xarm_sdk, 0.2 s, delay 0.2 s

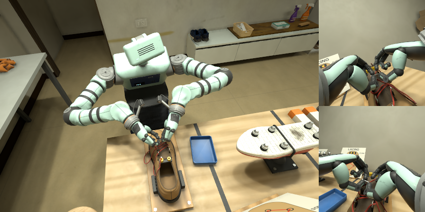R 706 -12 145, 33 75 -58, 92 -11 39, 6, tips 15 26 90, 15 53 92, 5 37 62. L 706 -1 145, 36 -55 -76, -87 9 -48, 0, tips 14 -30 90, 16 -43 92, 6 -36 57. Base. Camera 1032 -52 705, -67 10 -74, 21 98 -6
right.set_servo_cartesian([705.7, -12.1, 145.0, 146.1, -45.8, 109.1])
right.set_gripper_position(62)
right.move_thumb(14.7, 26.1, 90.3)
right.move_index(14.9, 52.7, 91.6)
right.move_middle(5.4, 36.6, 61.7)
left.set_servo_cartesian([706.4, -1.3, 144.5, -147.6, -26.3, -111.8])
left.set_gripper_position(0)
left.move_thumb(14.3, -30.5, 90.4)
left.move_index(15.9, -43.3, 91.8)
left.move_middle(5.7, -36.4, 57.3)
base.move(0.0, 0.0, 0.0)

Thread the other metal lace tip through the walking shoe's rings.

right.set_servo_cartesian([714.0, -37.8, 134.8, 144.9, -45.5, 115.4])
right.set_gripper_position(60)
right.move_thumb(15.2, 26.5, 90.3)
right.move_index(14.9, 52.6, 91.5)
right.move_middle(5.4, 37.0, 61.9)
left.set_servo_cartesian([715.3, 1.8, 130.7, -146.6, -24.6, -101.0])
left.move_thumb(14.7, -32.6, 89.9)
left.move_index(16.0, -40.8, 90.5)
left.move_middle(5.6, -36.3, 58.1)
